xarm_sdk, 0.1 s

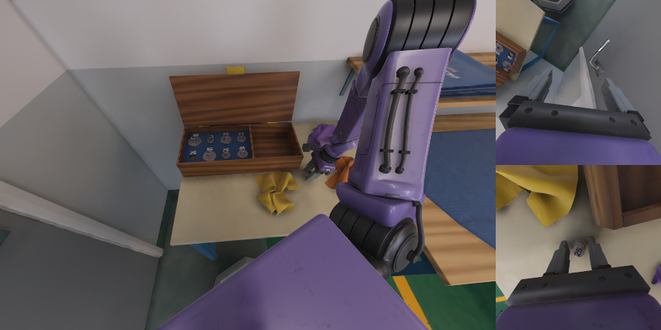R 302 -453 22, 13 22 -97, 85 -53 -1, 37. L 471 351 491, 0 0 -100, 0 100 0, 94. Base. Head -31 54. Camera 112 -38 616, 50 -30 -81, -52 -85 0
right.set_servo_cartesian([302.5, -452.7, 21.9, -179.7, -15.0, 58.2])
right.set_gripper_position(331)
left.set_servo_cartesian([470.8, 351.1, 491.3, 180.0, 0.0, 180.0])
left.set_gripper_position(850)
base.move(0.0, 0.0, 0.0)
head.move(-31.4, 54.3)

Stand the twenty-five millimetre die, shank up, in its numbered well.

right.set_servo_cartesian([302.7, -452.7, 20.2, -179.8, -9.3, 58.2])
left.set_servo_cartesian([470.7, 350.9, 491.3, 180.0, 0.0, 180.0])
